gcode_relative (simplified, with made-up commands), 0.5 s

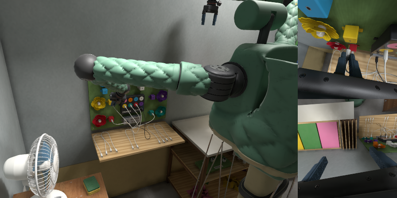R 660 -337 883, 0 0 -100, 0 100 0, 110. L 860 348 283, 59 12 -80, -16 -95 -26, 10. Base. Camera -402 910 906, 76 -53 -38, -56 -83 5

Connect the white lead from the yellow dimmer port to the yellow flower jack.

T2 G91 G1 X7.9 Y-0.6 Z0.5 A-0.6 B-0.4 C0.0 S0.1
